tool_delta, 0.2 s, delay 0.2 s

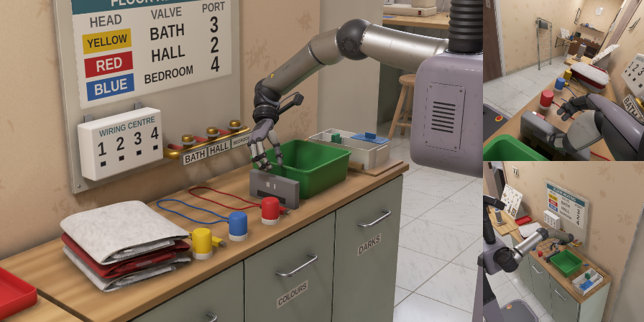R 71 529 1516, 37 87 -34, -68 0 -73, 32, tips 13 17 104, 20 61 105, 5 61 105, -9 34 55. Base. Camera 619, 0 32 95, 100 1 0

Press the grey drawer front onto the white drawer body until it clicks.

R489500520500500500501t500500500i499500500m500500500
